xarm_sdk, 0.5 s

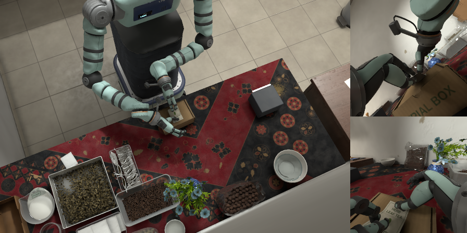R 602 -78 818, 7 77 -63, 99 3 14, 56, tips 15 5 105, 18 74 105, 3 73 105. L 518 -77 832, 80 0 -60, -60 0 -80, 6, tips 13 -27 104, 18 -44 106, 3 -47 104. Base. Camera 1035 -356 2318, -30 17 -94, 41 91 4
right.set_servo_cartesian([602.3, -77.7, 818.1, 167.8, -49.8, 100.8])
right.set_gripper_position(588)
right.move_thumb(14.9, 5.2, 104.5)
right.move_index(17.6, 73.6, 105.5)
right.move_middle(3.5, 73.4, 104.9)
left.set_servo_cartesian([517.9, -76.8, 832.1, -127.2, -0.1, -90.2])
left.set_gripper_position(67)
left.move_thumb(12.9, -26.7, 104.0)
left.move_index(18.0, -44.3, 106.1)
left.move_middle(3.5, -47.0, 103.6)
base.move(0.0, 0.0, 0.0)

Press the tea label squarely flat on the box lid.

right.set_servo_cartesian([602.5, -78.5, 815.7, 167.6, -49.4, 101.0])
right.set_gripper_position(596)
right.move_thumb(5.4, 4.2, 103.5)
right.move_index(17.6, 73.8, 105.4)
right.move_middle(3.4, 73.5, 104.9)
left.set_servo_cartesian([524.4, -76.7, 827.2, -158.1, 0.0, -89.7])
left.set_gripper_position(182)
left.move_thumb(12.9, -22.3, 104.1)
left.move_index(17.8, -51.7, 105.3)
left.move_middle(3.5, -50.8, 104.7)
